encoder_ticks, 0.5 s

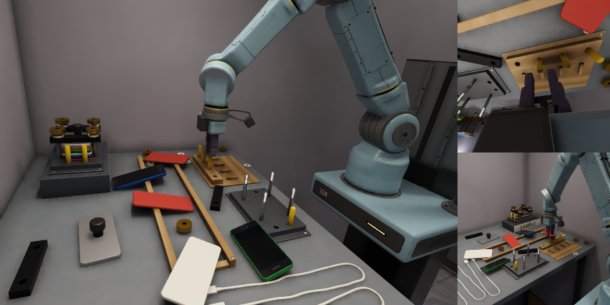R joints 15 32 -4 110 -8 45 -33, 515 -148 76, 0 0 -100, 0 -100 0, 21. Torso joints 516. Camera 769 461 318, -42 -84 -34, -91 41 11
2218,2417,2002,3294,1958,2555,1677,21,516

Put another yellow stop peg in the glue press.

2221,2440,2004,3303,1970,2518,1685,21,516
